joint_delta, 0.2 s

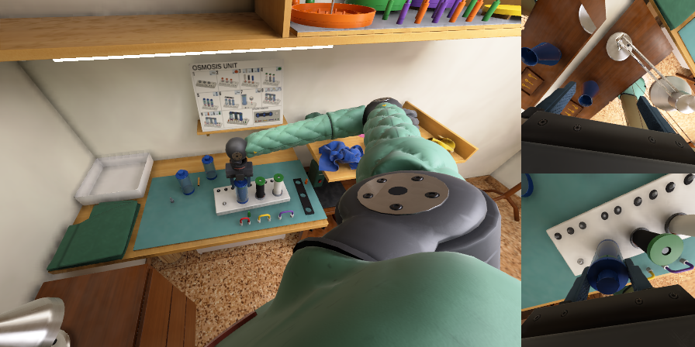R joints 56 69 -81 118 -112 76 88, 598 -380 157, 0 0 -100, -60 -80 0, 58. L joints 26 105 -20 134 105 -85 37, 470 495 514, 0 0 -100, 0 -100 0, 110. Torso joints 916. Base. Head -43 46. Camera 118 -54 835, 50 -47 -73, -68 -73 0

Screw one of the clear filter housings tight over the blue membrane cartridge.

R478500525501495503772496 L500500499500500501500500 B500500500 E501500
